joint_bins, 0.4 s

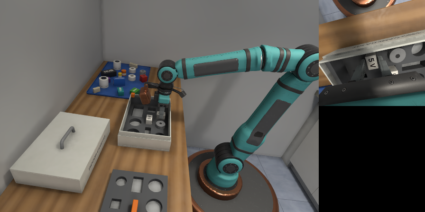R joints -10 -17 125 0 72 -4, 458 67 871, 0 0 -100, -24 97 0, 36. Base. Camera 322 850 1442, 16 -82 -55, -96 -26 12

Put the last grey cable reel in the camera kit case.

128 128 125 128 131 128 77 128 128 128
